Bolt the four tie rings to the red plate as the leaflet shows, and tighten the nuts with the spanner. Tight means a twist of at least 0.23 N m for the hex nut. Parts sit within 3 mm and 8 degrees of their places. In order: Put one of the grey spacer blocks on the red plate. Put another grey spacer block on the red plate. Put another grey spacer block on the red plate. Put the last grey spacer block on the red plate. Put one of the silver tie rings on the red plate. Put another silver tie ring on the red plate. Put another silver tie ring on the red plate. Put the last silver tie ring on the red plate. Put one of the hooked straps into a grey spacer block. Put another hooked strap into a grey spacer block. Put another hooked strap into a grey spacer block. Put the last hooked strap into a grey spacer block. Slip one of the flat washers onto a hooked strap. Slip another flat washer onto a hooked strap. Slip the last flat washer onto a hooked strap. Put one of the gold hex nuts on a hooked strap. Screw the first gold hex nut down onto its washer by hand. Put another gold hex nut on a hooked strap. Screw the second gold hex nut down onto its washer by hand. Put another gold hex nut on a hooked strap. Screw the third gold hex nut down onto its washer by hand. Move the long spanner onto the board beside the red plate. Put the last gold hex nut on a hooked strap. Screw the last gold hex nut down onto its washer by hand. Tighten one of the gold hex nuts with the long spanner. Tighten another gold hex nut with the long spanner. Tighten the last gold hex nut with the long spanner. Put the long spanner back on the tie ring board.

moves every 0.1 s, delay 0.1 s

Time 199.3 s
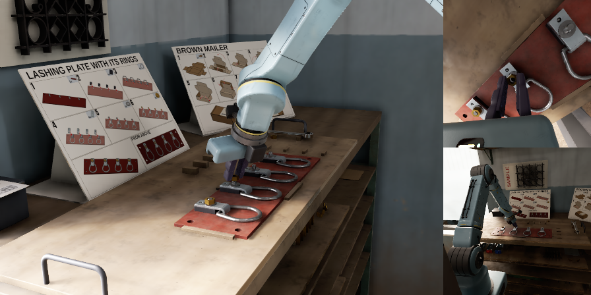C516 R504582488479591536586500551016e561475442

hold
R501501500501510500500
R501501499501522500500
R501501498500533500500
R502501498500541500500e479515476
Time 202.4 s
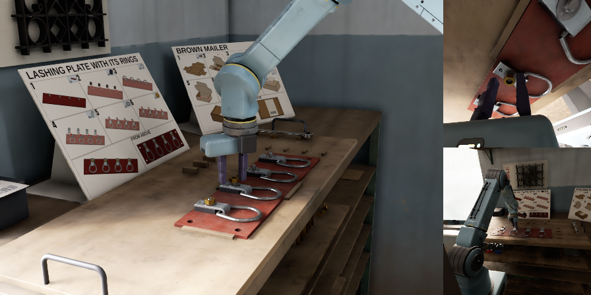C516 R505583487499600503589499545032e565482460

R498501499496492499500
hold
R500500500500500500500
hold
R500500500500500500468
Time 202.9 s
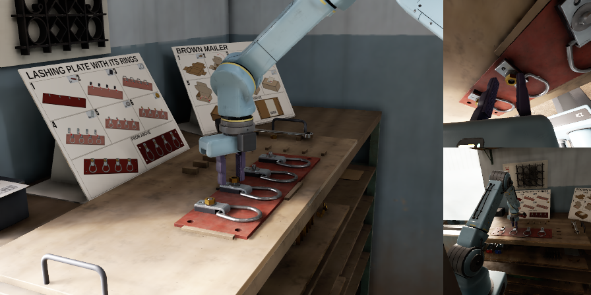C516 R505584487500600500586500551032e565483462

R500500499
R499500498500502500500
R499500498500513500500e495499491
R500500497500526500500
R500500496500540500500
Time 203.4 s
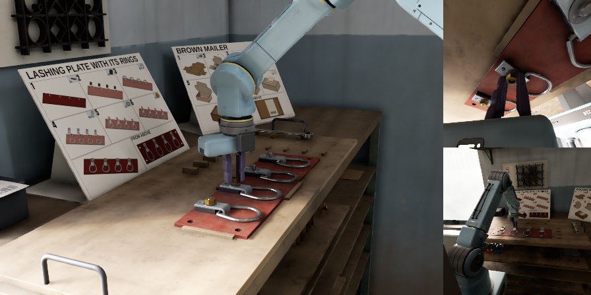C516 R505584487500600500594500534016e563483460

R500500495500550500500
R499500495500554500500
R499500495500556500500
R498500495501556500500
R497500496501555500500
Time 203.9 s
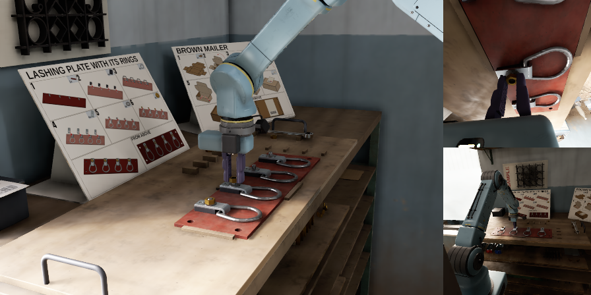C516 R504584485500600500579500439016e558482450

R497500496500555500500e487503477
R497500497500555500500
R496500497501555500500
R496500498501555500500
R496500499500555500500
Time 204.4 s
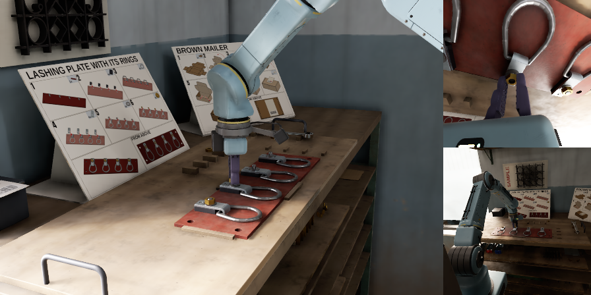C516 R502584484499600500488500401016e551485440

R496500500500555500500
R497500501500555500500
R497500501500556500500e486513479
R498500502501556500500
R499500502501556500500
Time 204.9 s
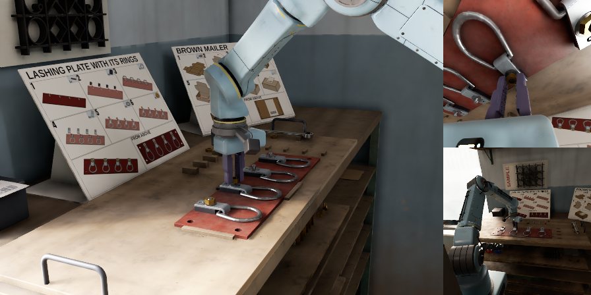C516 R501584485500600500408500460016e544491430

R499500502500555500500
R500500502500555500500
R501500502500555500500
R502500502500556500500
R503500502501556500500e488520483
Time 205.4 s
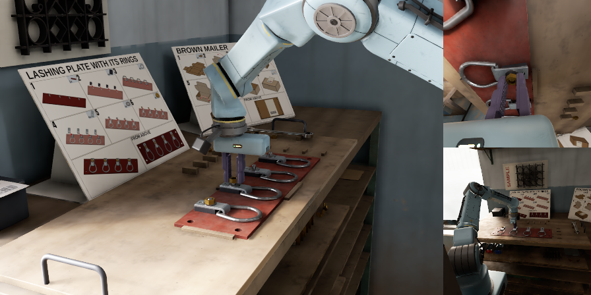C516 R501584487500600500419500559016e538499423

R503500501501555500500
R504500500501556501500
R504500500500555501500
R504500499500556500500e491523485
R504500498501556500500e491524485
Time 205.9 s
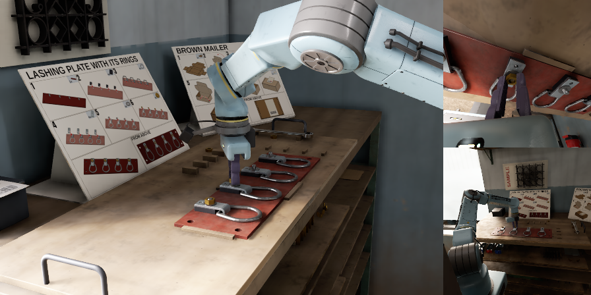C516 R503584488500600500510500600016e532511415

R504500497501556500500e492524486
R504500497501553501500e493523487
R503500497501544501500e494520490
R502500497500533500500
R501500497500519500500
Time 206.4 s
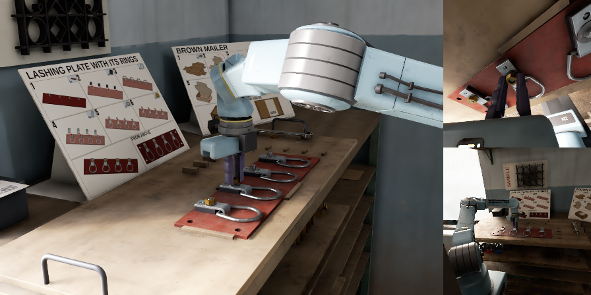C516 R504584487500600500583500556016e529522410

R501500498
hold
hold
R501500499500499500516
hold
hold
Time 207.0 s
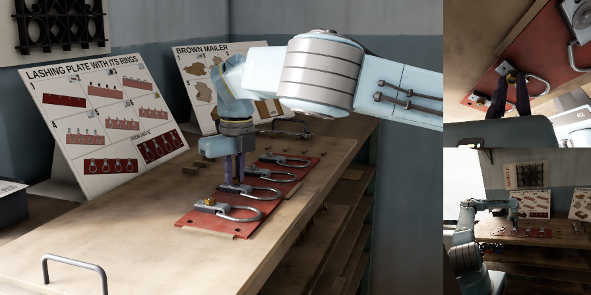C516 R505584487500600500586500551020e529522409

hold
hold
hold
R501500501
R503500503
R504500505499493500500
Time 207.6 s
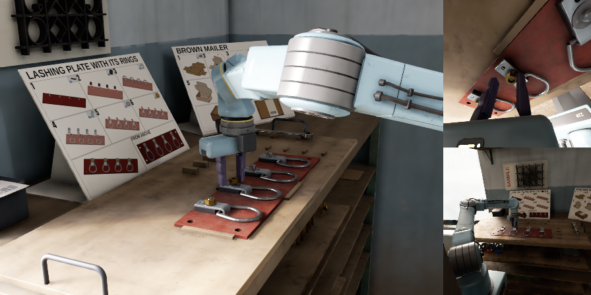C516 R505584487500600500586500552032e529522410

R501499504499481499500
R498499504500467499500
R495500504500454500500
R494500504499447500500e507480512
R493499503499446500500e507482513
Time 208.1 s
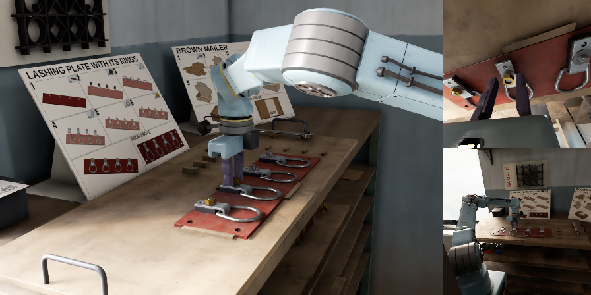C516 R504584489500600500535500594032e531514415

R492500500499445500500
R493500499500445500500
R493500498500444500500
R494499496499445499500
R495499495499445499500e509483511
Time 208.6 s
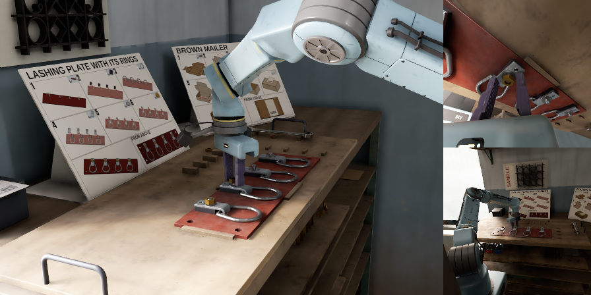C516 R500584489500600500437500578032e536503422

R496500494500445500500e509484510
R496500493500445500500e510483510
R498500493499446500500e510484512
R500500493499444500500e511484512
R502500493500444499500
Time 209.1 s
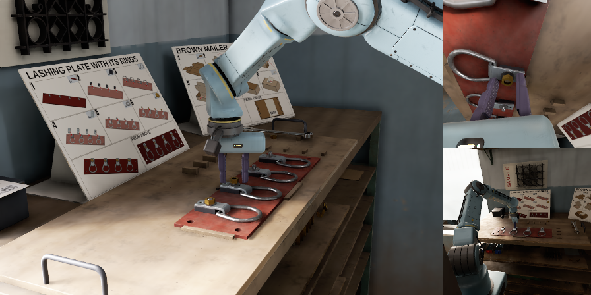C516 R499584485500600500401500485032e542494428

R503499493500445499500
R504499494499445500500
R506500496499445500500
R506500496500445500500
R507500497500445500500
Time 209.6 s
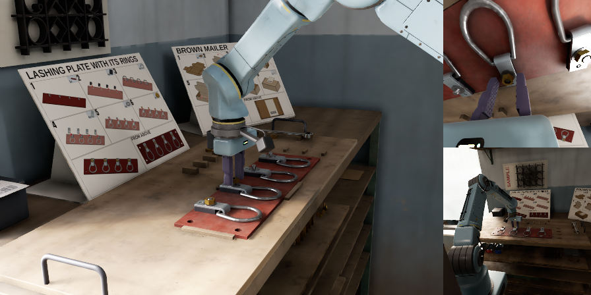C516 R501584482500600500463500407032e549486436

R508500499500445500500
R507500501500446500500e512492517
R507500502499445500500e512494517
R506500503499445500500e512495520
R506499505500445500500
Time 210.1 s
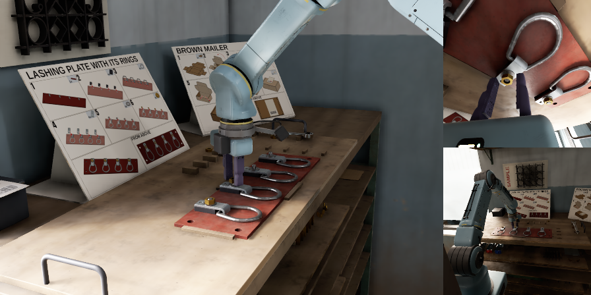C516 R505584483500600500561500421032e557482446

R504499506500444500500
R503500507500445500500
R500501507499445500500
R497501505499445499500
R495500505500451500500
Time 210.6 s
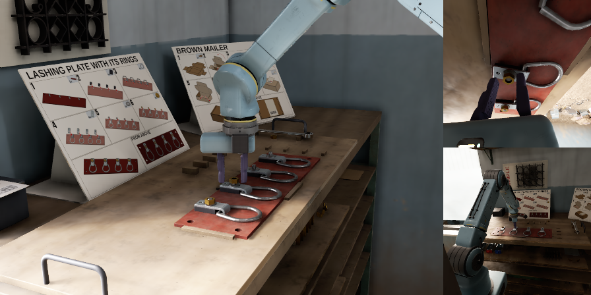C516 R506584486500600500599500513032e563482458

R496499504500461500500
R498499502500474500500
R499501500500489500500
hold
hold
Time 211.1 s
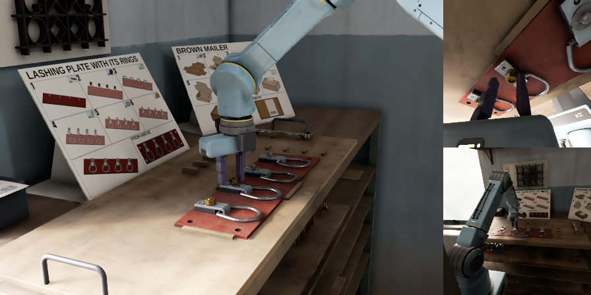C516 R505584487500600500586500552032e565483462

R500500500
R500500500499500500468
R500500499
hold
hold
hold
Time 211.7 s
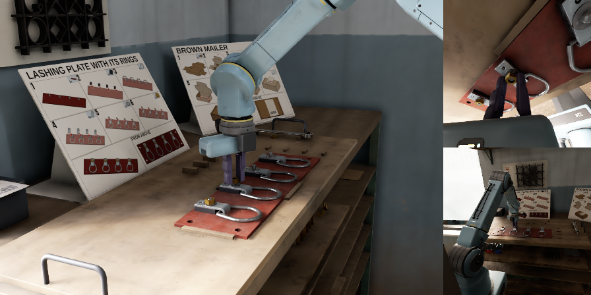C516 R505584487500600499586500552017e565484463

hold
R500500500500507500500
R500500499500519500500e495498490
R501500498501533500500
R501500497501546500500
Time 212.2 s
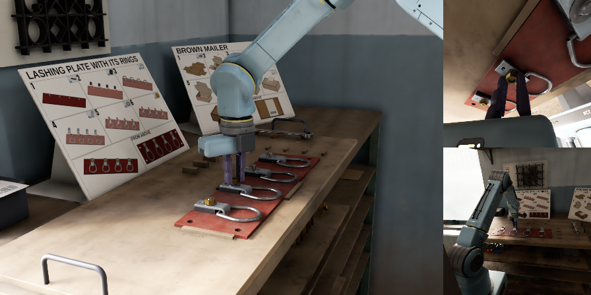C516 R505584486500600499594500534016e563483459

R500500496500553500500
R500500496501555500500
R499500496501555500500
R498500497501555500500
R498500497500556500500
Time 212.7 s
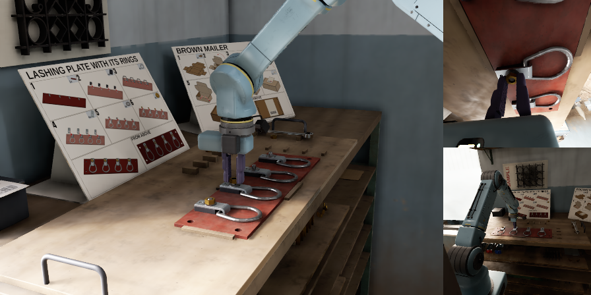C516 R504584484500600500580500440016e558482450

R498500498500556500500e487504477
R497500498501555500500
R497500499501555499500
R497500499500556500500
R497500500500556500500
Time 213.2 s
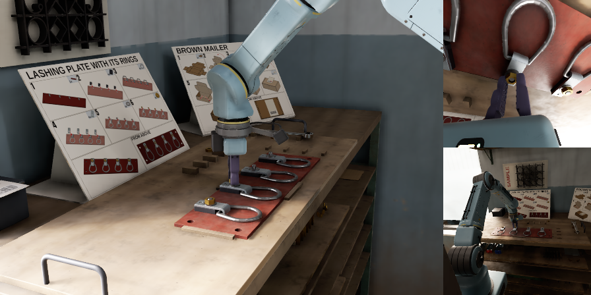C516 R502584484499600500488500401016e551485439

R498500501500555499500
R498500501500555499500
R499500502500555499500
R499500502500555500500e486515480
R500500502501556500500
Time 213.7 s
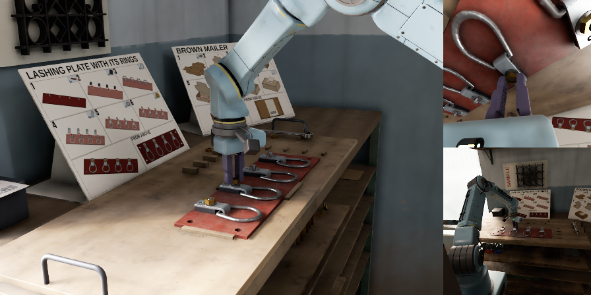C516 R501584485499600500409499460016e544491430

R500500502501556499500
R501500502500556500500
R501500502500555500500
R502500502500555500500
R503500502500555500500
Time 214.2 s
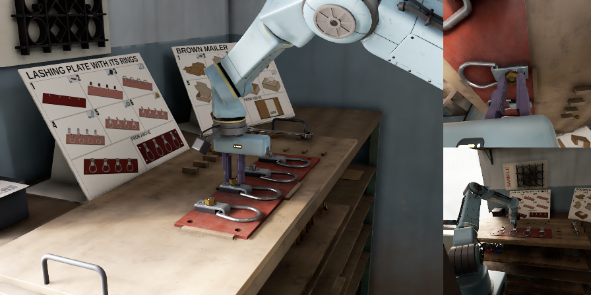C516 R501584487500600501419500559016e537500422

R503500501500555500500e489521486
R503500501500555501500
R503500500501556501500
R503500499501555500500
R503500499501555500500
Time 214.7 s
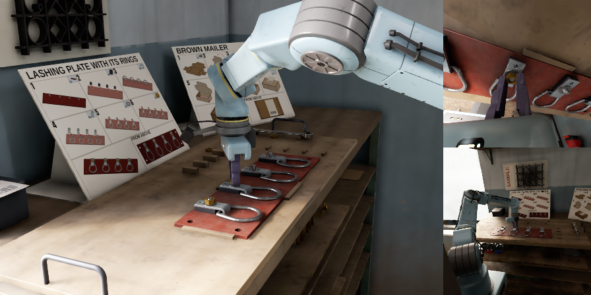C516 R503584488500600500510500599016e532512415

R503500498501555500500e492525487
R503500498501550500500
R502500498501540501500
R501500499501526500500
hold
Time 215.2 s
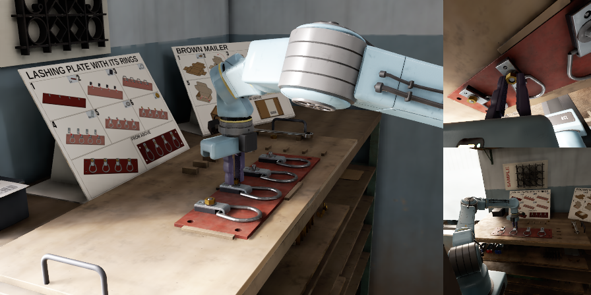C516 R504584487500600500583500556016e529522410

R500500500500502500500
hold
hold
R500500500500500500516
hold
hold
